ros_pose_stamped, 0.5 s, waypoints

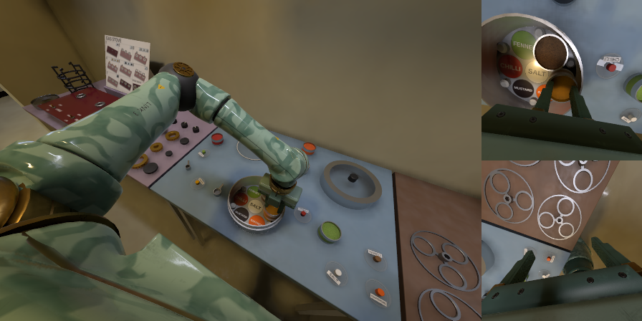R 339 -401 178, -1 0 -100, -82 -58 1, 110. L 399 73 65, 0 1 -100, 0 -100 -1, 32. Base. Camera 127 40 557, 59 34 -73, 50 -87 0
right_pose: {position: {x: 0.3393, y: -0.4006, z: 0.1780}, orientation: {x: 0.888, y: -0.461, z: -0.002, w: 0.003}}
right_gripper: {position: 0.1100}
left_pose: {position: {x: 0.3991, y: 0.0728, z: 0.0647}, orientation: {x: -1.000, y: -0.001, z: 0.002, w: 0.007}}
left_gripper: {position: 0.0321}
base: {forward: 0.0000, left: 0.0000, turn_left: 0.000}

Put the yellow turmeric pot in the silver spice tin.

right_pose: {position: {x: 0.3392, y: -0.4006, z: 0.1780}, orientation: {x: 0.888, y: -0.461, z: -0.002, w: 0.003}}
left_pose: {position: {x: 0.3998, y: 0.0724, z: 0.0484}, orientation: {x: -1.000, y: -0.001, z: 0.001, w: 0.006}}
left_gripper: {position: 0.0346}
